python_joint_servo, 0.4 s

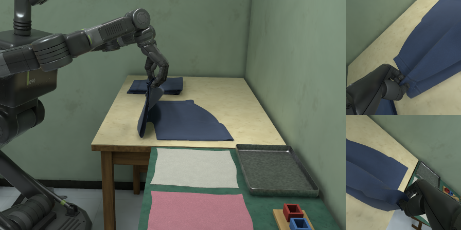R joints 113 13 -83 69 -95 88 -139, 581 -8 211, -25 -7 -97, 93 27 -26, 0, tips 18 48 120, 16 62 126, 4 56 125, -13 52 122, -27 53 109. L joints 83 77 -61 112 76 -91 48, 446 389 103, -28 -8 -96, -92 -27 29, 0, tips 25 -48 121, 23 -63 127, 5 -49 123, -12 -50 122, -28 -52 109. Torso joints 191. Base. Camera 1040 -1243 559, -28 90 -34, 95 30 2
right.servo_j([1.978, 0.226, -1.444, 1.208, -1.651, 1.538, -2.429])
right.gripper.move(0.000)
right.move_thumb(0.018, 0.048, 0.120)
right.move_index(0.016, 0.062, 0.126)
right.move_middle(0.004, 0.056, 0.125)
right.move_ring(-0.013, 0.052, 0.122)
right.move_little(-0.027, 0.053, 0.109)
left.servo_j([1.453, 1.338, -1.068, 1.949, 1.332, -1.590, 0.844])
left.gripper.move(0.000)
left.move_thumb(0.025, -0.048, 0.121)
left.move_index(0.023, -0.063, 0.127)
left.move_middle(0.005, -0.049, 0.123)
left.move_ring(-0.012, -0.050, 0.122)
left.move_little(-0.028, -0.052, 0.109)
torso.move(0.191)
base.move(0.000, 0.000, 0.000)

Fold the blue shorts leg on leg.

right.servo_j([1.977, 0.235, -1.444, 1.220, -1.651, 1.540, -2.422])
right.move_thumb(0.020, 0.069, 0.108)
right.move_index(0.019, 0.039, 0.116)
right.move_middle(0.004, 0.047, 0.120)
left.servo_j([1.454, 1.335, -1.067, 1.953, 1.333, -1.593, 0.846])
left.move_thumb(0.021, -0.071, 0.107)
left.move_index(0.020, -0.037, 0.117)
left.move_middle(0.005, -0.045, 0.120)
